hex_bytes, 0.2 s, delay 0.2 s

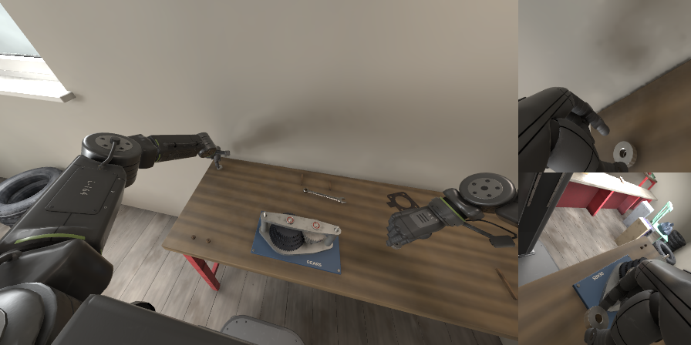R 353 460 189, 0 100 0, -99 0 -12, 11, tips 13 23 104, 12 57 106, 5 37 55, -9 36 49, -18 34 45. L -187 567 606, 0 100 0, 4 0 -100, 20, tips 13 -16 105, 13 -62 105, 5 -36 62, -8 -34 55, -18 -33 50. Base. Camera 1425, 0 72 69, 100 0 0

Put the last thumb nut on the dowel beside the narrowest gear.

6BE98A7C37F67E3624FFF7FF8257F68007F280080080C7E38017FF7E87FA80E7F17FD7FD802800800800C15800800800800800800800800800800800800800800800800800800
